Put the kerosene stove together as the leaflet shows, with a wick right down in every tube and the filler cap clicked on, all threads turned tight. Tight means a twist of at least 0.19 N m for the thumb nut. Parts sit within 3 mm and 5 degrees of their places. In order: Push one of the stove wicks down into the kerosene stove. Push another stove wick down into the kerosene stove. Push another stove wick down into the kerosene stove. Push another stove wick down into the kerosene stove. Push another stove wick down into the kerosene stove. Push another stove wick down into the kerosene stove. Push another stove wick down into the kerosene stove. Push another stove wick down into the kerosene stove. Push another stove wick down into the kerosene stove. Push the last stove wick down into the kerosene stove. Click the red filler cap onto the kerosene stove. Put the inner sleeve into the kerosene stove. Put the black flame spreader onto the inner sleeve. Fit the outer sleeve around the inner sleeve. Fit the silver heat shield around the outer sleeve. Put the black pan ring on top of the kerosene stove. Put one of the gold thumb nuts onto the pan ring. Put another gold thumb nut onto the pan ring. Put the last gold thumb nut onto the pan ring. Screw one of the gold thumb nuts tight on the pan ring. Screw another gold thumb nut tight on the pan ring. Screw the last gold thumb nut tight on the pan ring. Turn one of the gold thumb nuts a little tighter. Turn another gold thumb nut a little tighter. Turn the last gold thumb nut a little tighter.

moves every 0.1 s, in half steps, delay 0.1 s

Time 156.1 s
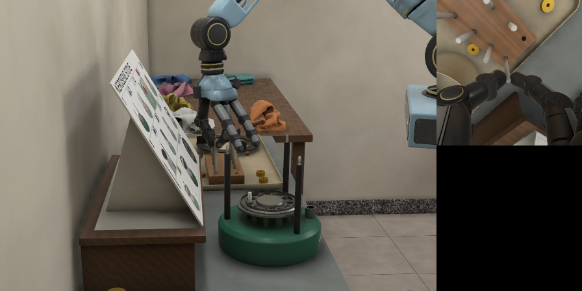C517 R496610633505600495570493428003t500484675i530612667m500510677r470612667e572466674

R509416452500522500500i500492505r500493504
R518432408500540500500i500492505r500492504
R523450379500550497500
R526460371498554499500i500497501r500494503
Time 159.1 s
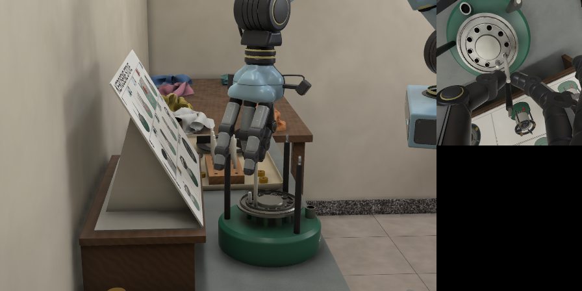C517 R517591536497600494453493412003t500484675i530595676m500510677r470595676e578451610

R502552501
R500562503
R499566502
R502564501e465528486
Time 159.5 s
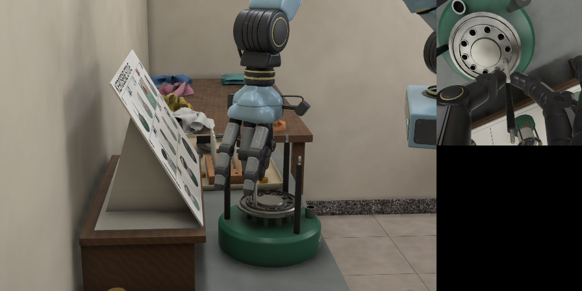C517 R516602537497600494453493412003t500484675i530595676m500510677r470595676e572455607

R502550501t500504499m500494498
R502526501t500501500m500499500
R502508501t500499500m500501500
hold
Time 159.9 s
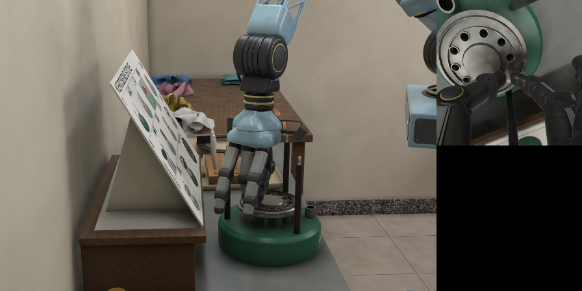C517 R516612537497600494453493412004t500484675i530595676m500511678r470595676e567460605

Rt500498500m500500499
Rm500500499
Rt500496500m500501499
Rm500501500
Rt500496501m500501500
Rt500496501
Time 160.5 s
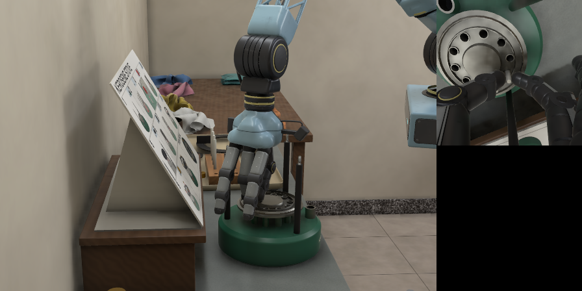C517 R517612537497600494454493412008t500483674i530595676m500514677r470595676e567460605

Rt500496502
Rt500495502
hold
R499492502
R499462502
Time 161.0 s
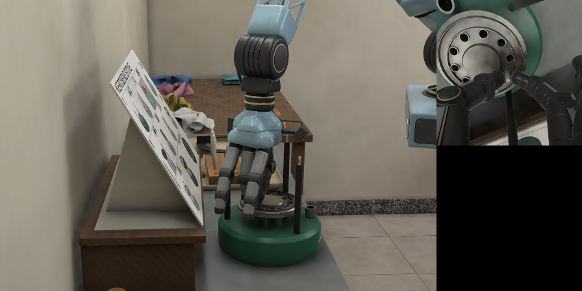C517 R517612537497600494454493412010t500481675i530595676m500514677r470595676e567460605

R500426507t500499501i500509496m500502501r500509496
R501394526t500502500i500517491r500517491
R498388552500502500500t500501500i500519489m500505501r500521487
R494408586501504498500i500515490r500518487
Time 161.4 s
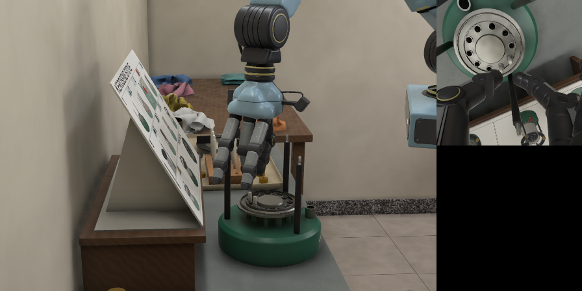C517 R516595540496600493453492412013t500479676i530606671m500516678r470607671e574453610

R494436614501506498500t500499500i500512491r500512491
R491460630500506497500i500510492r500509493
R492476635500506497500i500507494
R492490638501506498500r500502498
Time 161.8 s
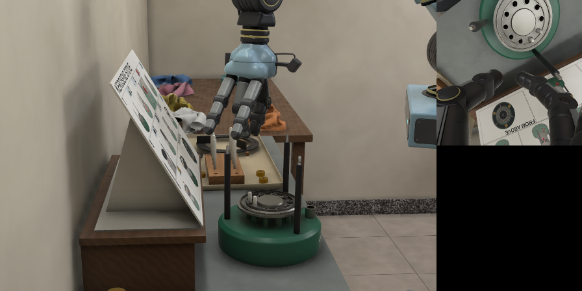C517 R514582568496600493450492414017t500478676i530623659m500519678r470624658e590442626

R492498638501506498500r500501499
R491500637501506498500i500502498
R491504637501506498500r500503497
R492514635503506500500
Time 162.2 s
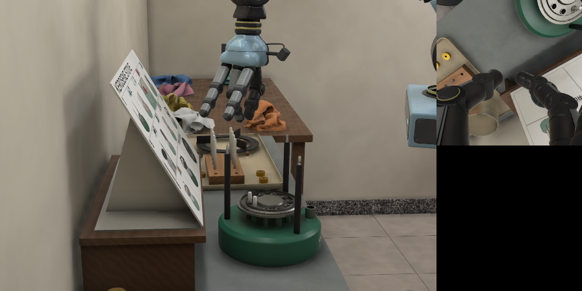C517 R512582594496600493446492416018t500478676i530623659m500519678r470623659e596440634

R493526634502506501500i500503497
R494540629500506500500
R493554624
R494568616503504500500e466530560
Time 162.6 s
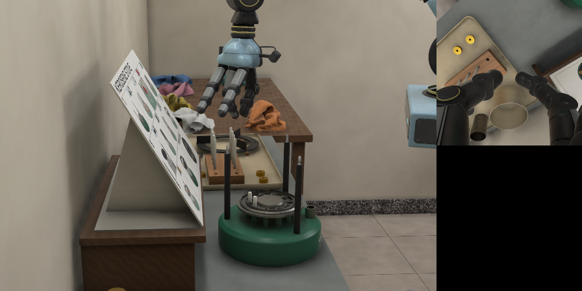C517 R511589622496600493443492418018t500478676i530622659m500519678r470623659e597441644

R494576604e459534560
R495574585e461534548
R496560558
R498532529
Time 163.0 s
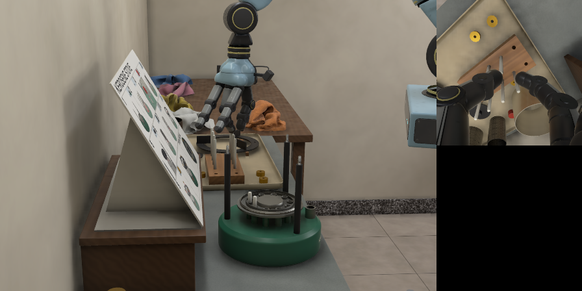C517 R509604643496600494442493419018t500478676i530622659m500519678r470623659e588448657

hold
hold
hold
hold
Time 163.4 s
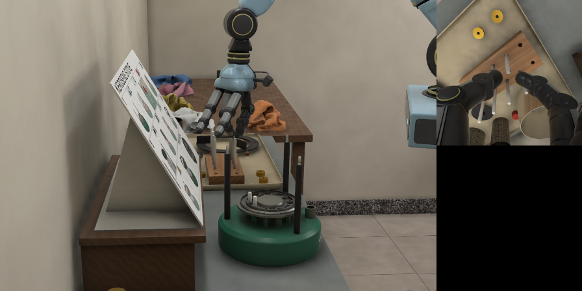C517 R509606645496600494442493419018t500478676i530622659m500519678r470623659e586450659

R498512499
R498526499t500502500i500503498m500498500r500502498
R498532499t500503499i500502498m500496498
R500528500t500501500i500502498m500498500
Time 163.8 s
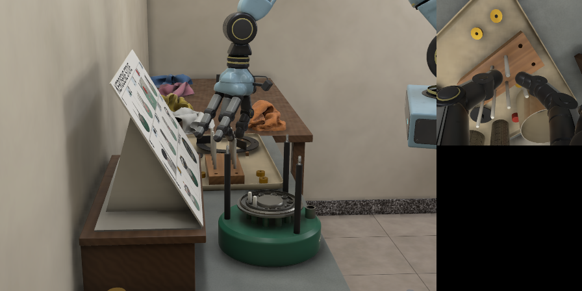C517 R509610645496600494442493419016t500479676i530623658m500518678r470622659e584451659

R500516500t500504500m500496500
R500506500t500504500
Rt500505500m500496500
Rt500505500m500495500
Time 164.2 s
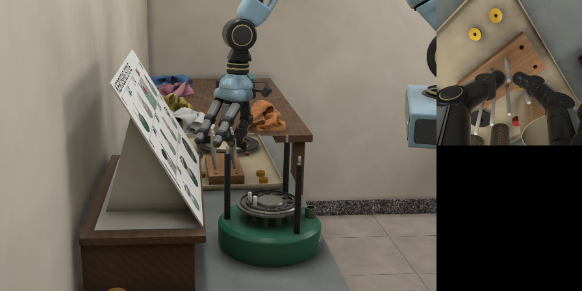C517 R509613645496600495442493419009t500483676i530624657m500514678r470621660e581453660

Rt500505500
Rt500501499m500498499
Rt500503498i500497502m500494497r500501499
Rt500505497i500493506m500489495r500497502
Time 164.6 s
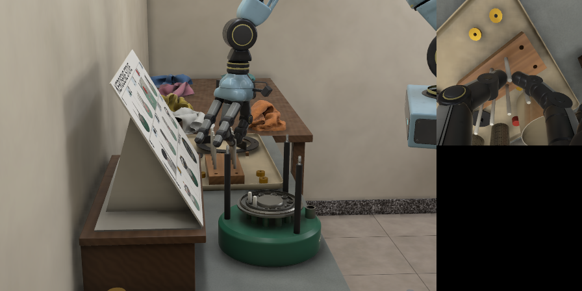C517 R509613645496600495442493419005t500485676i530624657m500513678r470621660e582453660

Rt500507497i500493506m500489495r500493505
R500498500i500492506r500492506
R500486500i500492506r500495503
R500470500i500492506r500499501
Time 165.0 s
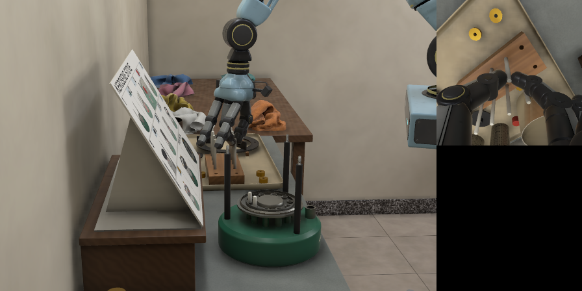C517 R509613645496600495442493419003t500485675i530615664m500512677r470609669e582453660

R501442496i500492505r500501499
R501420486i500492505r500502499
R505418451500496500500i500492505
R509432413498490499500i500492505
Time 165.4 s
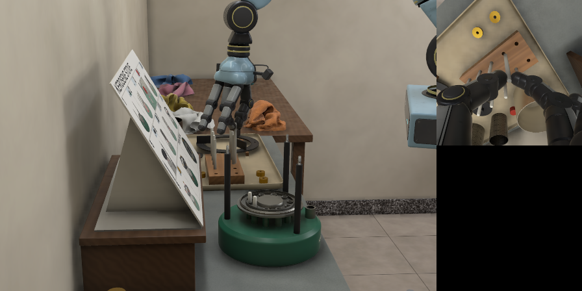C517 R509599642495600495442493419003t500485675i530606671m500512677r470606672e589447657

R511450387498486499500
R513462379500484500500
R513468374500484500500
R513468371498486499500
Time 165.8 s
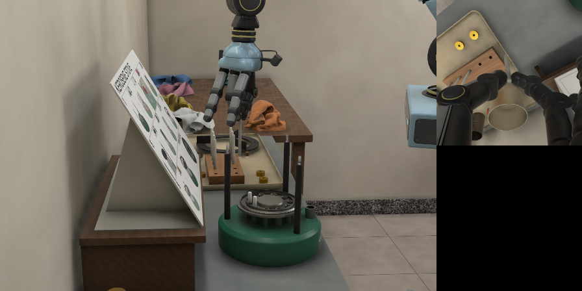C517 R512589618496600494451493413003t500485675i530599675m500512677r470607671e596442647

R513468374498486499500
R514468377498484499500
R513468374498484499500
R512468373498486499500
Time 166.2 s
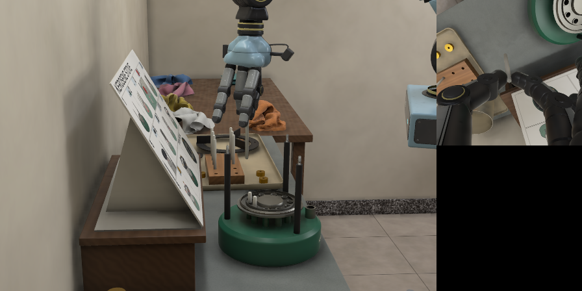C517 R515582591497600494461493408003t500485675i530599675m500512677r470607671e597440637

R513472374498486499500
R513478374500486500500
R513492374500488500500
R513506371497488500500
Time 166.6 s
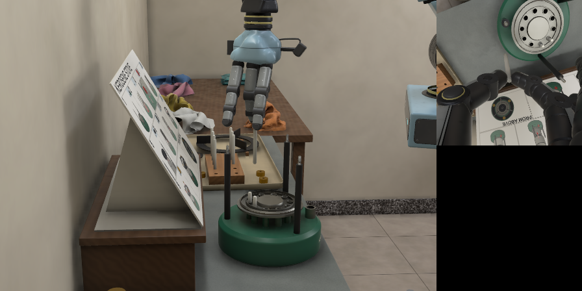C517 R518577564498600494470494405003t500485675i530599675m500512677r470607671e594440628

R513522374497490500500
R512534383500492500500
R511544410
R505546444497496500500
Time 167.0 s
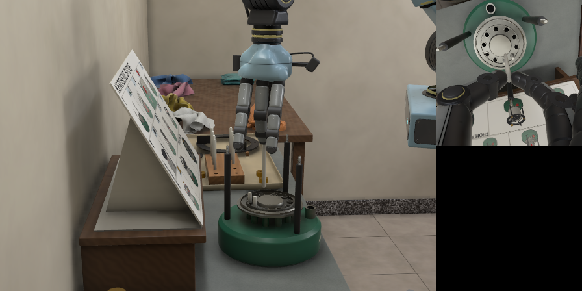C517 R521582538499600494477494403003t500485675i530599675m500512677r470607671e584446617

R503528477
hold
hold
hold
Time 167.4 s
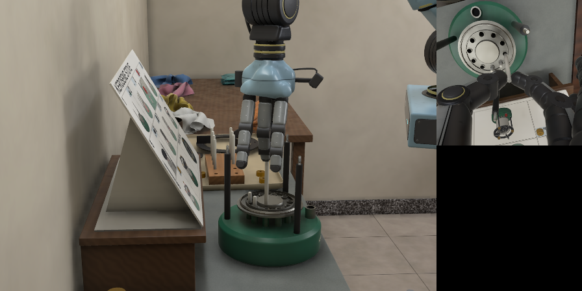C517 R522587533499600493478493403003t500485675i530599675m500512677r470607671e579450612

hold
hold
R502502501
R502504501
R502510501
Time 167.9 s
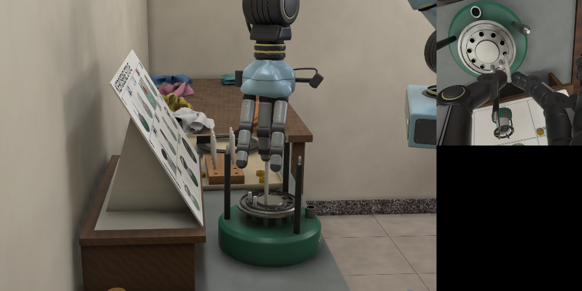C517 R522587533499600493478493403003t500485675i530599675m500512677r470607671e579450612

R502514501
R499522502e486510499
R499528502e482512497
R499542502e479516491
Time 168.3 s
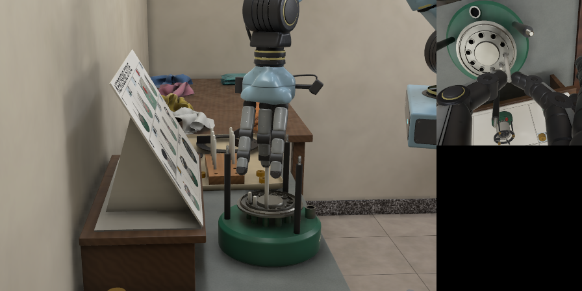C517 R522591533499600493478493403003t500485675i530599675m500512677r470607671e577451612

R502552501e474520488
R500562500e469524484
R500564500e469528481
R500562500e472528481
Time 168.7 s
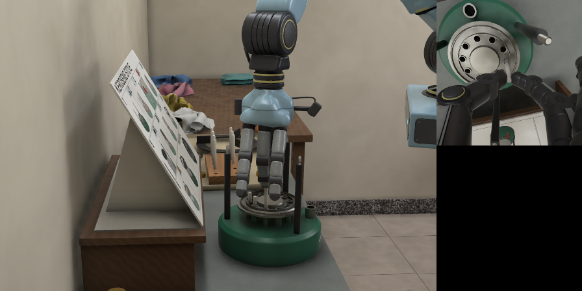C517 R522603533499600493478493403003t500485675i530599675m500512677r470607671e571455609

R502554501t500505498m500492497r500501499e476524482
R502532501t500502499m500497499r500501500e486514489
R500512500t500499500m500501500e494504495
Rr500501499e501500498
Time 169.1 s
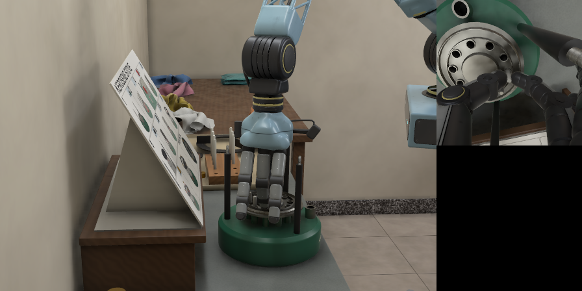C517 R522612533499600493478493403004t500485675i530599675m500512678r470606672e566460606

Rt500498500m500501500
Rm500501500
Rt500496501m500502500
Rt500496501
Rt500495501
hold
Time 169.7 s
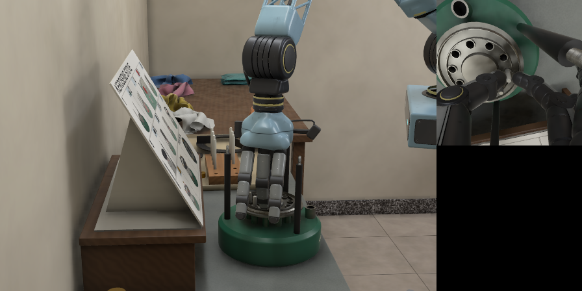C517 R522612533499600493478493403008t500484675i530599675m500515678r470606671e566460606

Rt500495501
hold
Rt500496501
hold
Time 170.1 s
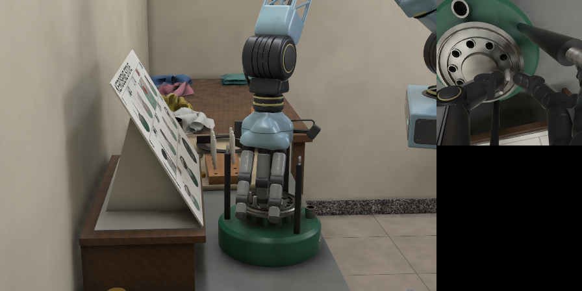C517 R522612533499600493478493403011t500481675i530599675m500515678r470606671e566460606

hold
R501468506
R498434516500502500500t500496501m500502500
R492402537500506500500t500499500i500511494m500503500r500508495
R487388556500508500500i500518488m500504500r500513491
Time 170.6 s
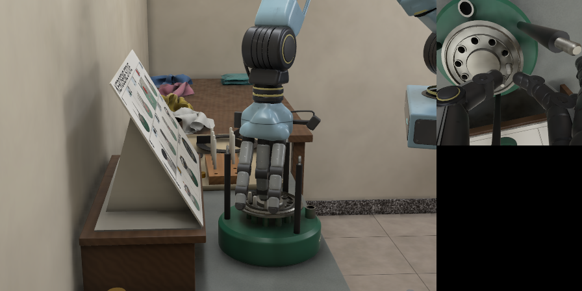C517 R521605535498600493478493403014t500479676i530599675m500515678r470606671e570457609

R484384566500508500500i500517488
R484386573501508498500i500509493r500510492
R479398587501510498500i500507494r500505496
R475414602501512498500r500505496
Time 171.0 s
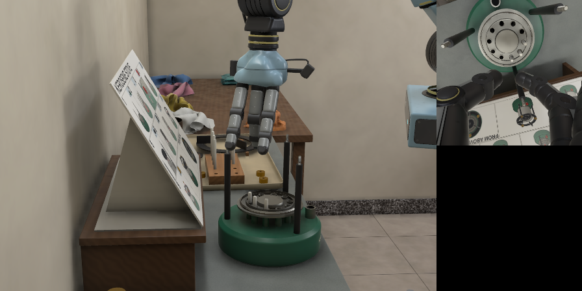C517 R518581548497600493472493404018t500478676i530613667m500519678r470618663e585445620

R474436616501514498500i500506495r500504496
R471458624501516498500
R467480631501516498500r500504496
R469494635501516498500e517494543
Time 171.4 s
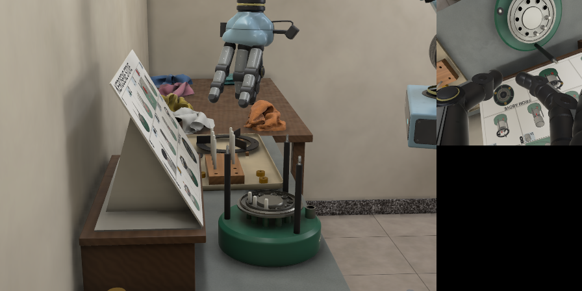C517 R513567572497600493463493408018t500478675i530615665m500519678r470621660e598439629

R469500635501516498500i500505496
R469502635500516500500
R470510631500516500500i500505496
R471524629502514501500i500505496
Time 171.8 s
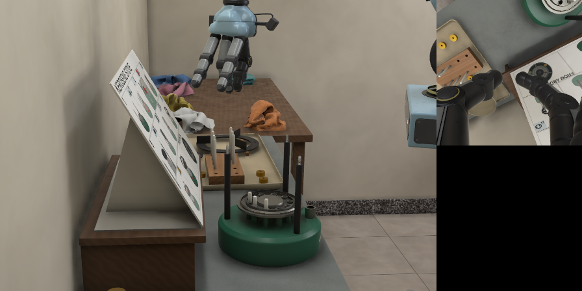C517 R506566600497600493452492413018t500478675i530617663m500519678r470621660e601438638

R472548622503512500500i500505496
R475570612501510498500i500505496
R477590596502508501500
R481602584502506501500
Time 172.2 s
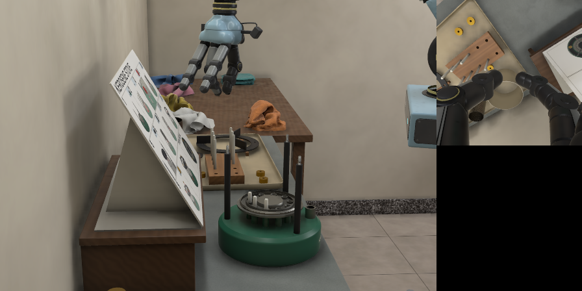C517 R499576626497600493444493417018t500478675i530623659m500519678r470621660e595442648

R486604567i500502498
R489598554502502501500
R492584534r500505496
R497566513
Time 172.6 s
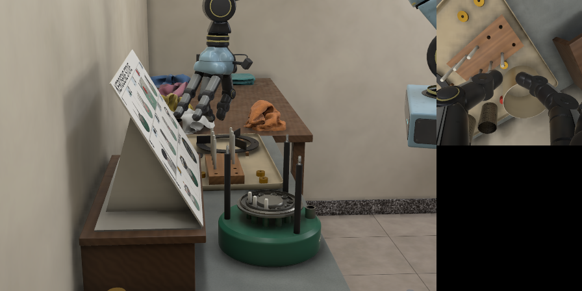C517 R495597642497600494441493419018t500478675i530623659m500519678r470621660e583451658

R500538503r500503497
hold
hold
hold
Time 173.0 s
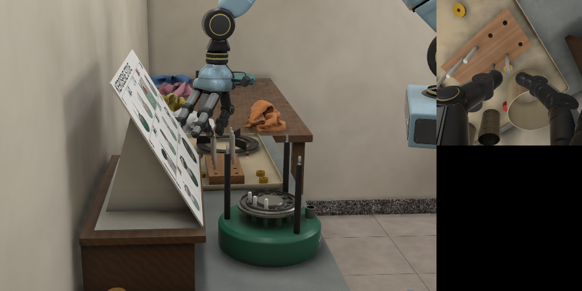C517 R495606644496600494441493419018t500478675i530623659m500519678r470625657e578455659

R500514497
R500528497t500501500i500502498m500499500
R498534499m500498500r500499501
R500528500t500504499i500499500m500494498r500495504
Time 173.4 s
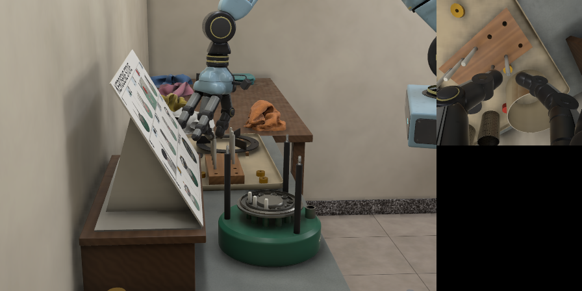C517 R495609644496600494441493419018t500478675i530623659m500519678r470625657e576456659

R501516498t500502500i500502498m500498500r500500501
Rt500504501m500497501r500501499
Rt500503501
Rt500504500m500496500
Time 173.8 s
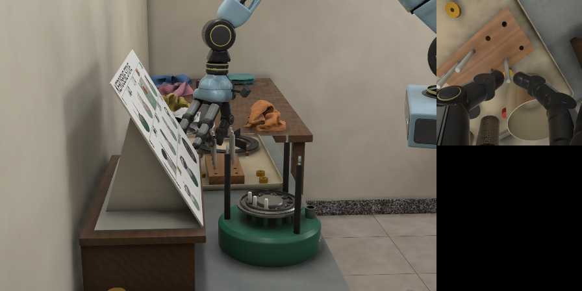C517 R495613643496600494441493419012t500481675i530620661m500516678r470623658e574458660

Rt500505500i500504496m500495500
Rt500505500m500495500
Rt500501499m500498499
Rt500503498i500503498m500494497r500498502
